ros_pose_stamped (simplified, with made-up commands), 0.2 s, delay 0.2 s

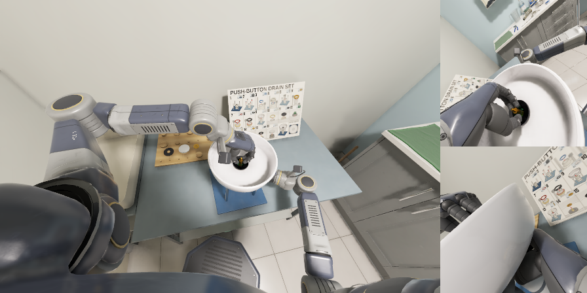R 404 5 138, -42 90 -14, 91 42 0, 15, tips 15 27 124, 16 67 125, 7 46 63, -10 43 56, -22 42 51. L 402 13 218, 0 1 -100, -46 89 1, 14, tips 17 -34 123, 23 -62 124, 6 -63 124, -10 -41 57, -22 -41 52. Base. Head 13 52. Camera 107 17 660, 60 14 -79, 23 -97 0
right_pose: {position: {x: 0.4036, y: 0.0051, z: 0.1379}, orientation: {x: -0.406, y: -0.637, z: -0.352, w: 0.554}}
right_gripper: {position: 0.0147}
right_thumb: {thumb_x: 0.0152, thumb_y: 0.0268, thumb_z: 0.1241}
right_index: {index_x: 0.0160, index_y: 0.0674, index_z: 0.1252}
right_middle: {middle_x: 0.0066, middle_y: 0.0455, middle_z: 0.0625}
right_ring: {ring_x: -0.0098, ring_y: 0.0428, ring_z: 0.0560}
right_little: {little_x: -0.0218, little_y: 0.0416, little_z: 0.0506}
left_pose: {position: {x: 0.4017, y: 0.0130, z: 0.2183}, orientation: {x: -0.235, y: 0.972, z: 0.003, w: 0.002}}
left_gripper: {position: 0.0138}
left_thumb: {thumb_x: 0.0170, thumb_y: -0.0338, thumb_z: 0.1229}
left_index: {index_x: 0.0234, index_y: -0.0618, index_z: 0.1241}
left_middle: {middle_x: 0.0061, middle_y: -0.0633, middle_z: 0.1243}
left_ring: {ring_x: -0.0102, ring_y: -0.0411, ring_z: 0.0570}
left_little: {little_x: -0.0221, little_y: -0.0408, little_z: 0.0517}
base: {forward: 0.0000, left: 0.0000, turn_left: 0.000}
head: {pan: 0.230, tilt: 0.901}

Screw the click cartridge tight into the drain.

right_pose: {position: {x: 0.4035, y: 0.0053, z: 0.1381}, orientation: {x: -0.405, y: -0.637, z: -0.352, w: 0.554}}
right_gripper: {position: 0.0004}
right_thumb: {thumb_x: 0.0168, thumb_y: 0.0418, thumb_z: 0.1200}
right_index: {index_x: 0.0173, index_y: 0.0510, index_z: 0.1201}
right_middle: {middle_x: 0.0066, middle_y: 0.0448, middle_z: 0.0634}
right_ring: {ring_x: -0.0100, ring_y: 0.0426, ring_z: 0.0559}
right_little: {little_x: -0.0215, little_y: 0.0416, little_z: 0.0505}
left_pose: {position: {x: 0.4005, y: 0.0116, z: 0.2182}, orientation: {x: -0.544, y: 0.839, z: 0.002, w: -0.002}}
left_gripper: {position: 0.0221}
left_thumb: {thumb_x: 0.0153, thumb_y: -0.0289, thumb_z: 0.1239}
left_index: {index_x: 0.0234, index_y: -0.0643, index_z: 0.1251}
left_middle: {middle_x: 0.0061, middle_y: -0.0654, middle_z: 0.1257}
left_ring: {ring_x: -0.0102, ring_y: -0.0406, ring_z: 0.0629}
left_little: {little_x: -0.0212, little_y: -0.0395, little_z: 0.0573}
base: {forward: -0.0001, left: 0.0000, turn_left: 0.000}
